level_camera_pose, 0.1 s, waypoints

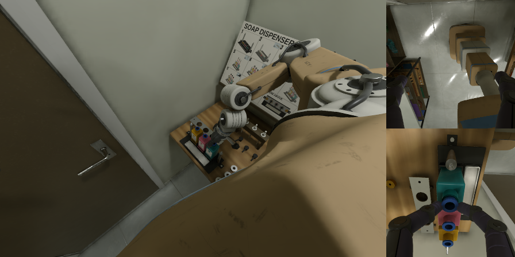R 98 584 325, -13 98 16, -77 1 -64, 20, tips 0 -20 146, 0 17 146. L -380 216 23, 12 98 -14, 77 0 64, 126, tips 0 75 146, 0 -74 147. Base. Head -40 55. Camera 1582, 0 82 57, 100 0 0
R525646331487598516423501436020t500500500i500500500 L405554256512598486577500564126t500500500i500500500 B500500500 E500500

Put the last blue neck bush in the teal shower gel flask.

R525648331486598516423499436004t500504499i500495498 E501499
